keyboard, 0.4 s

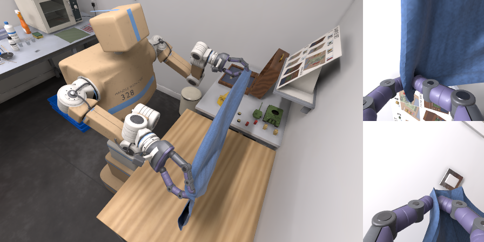R 69 438 170, 70 3 -72, -37 87 -32, 1, tips 0 5 143, 0 22 146. L 339 463 724, 89 14 -44, -12 99 6, 0, tips 0 -6 142, 0 -22 145. Base. Camera 1795, 8 75 66, 99 -10 0

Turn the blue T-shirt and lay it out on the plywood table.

R> r42 w1 x1 L> r42
